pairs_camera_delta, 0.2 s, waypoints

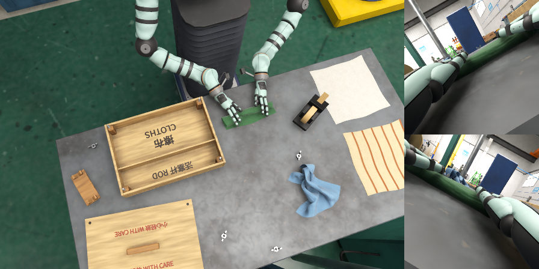R 142 -94 1371, 47 57 67, 25 64 -72, 25, tips 47 87 62, 22 121 81, 4 129 85. L 242 -128 1384, -20 77 60, -30 -64 71, 24, tips 46 -88 62, 22 -121 81, 3 -127 87. Base. Camera 2091, 1 -31 -95

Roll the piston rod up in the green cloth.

R: position x=+9 y=+26 z=-4 rotation rx=+0.5 ry=+0.1 rz=+0.0 grip=-2 thumb thumb_x=+0 thumb_y=+0 thumb_z=+0 index index_x=+0 index_y=+0 index_z=+0 middle middle_x=-1 middle_y=-3 middle_z=+3 | L: position x=+9 y=+27 z=-5 rotation rx=+0.2 ry=+0.0 rz=+0.5 grip=-1 thumb thumb_x=+0 thumb_y=+0 thumb_z=+0 index index_x=+0 index_y=+0 index_z=-1 middle middle_x=+0 middle_y=+1 middle_z=+1 | base forward=+1 left=+0 turn_left=+0.0
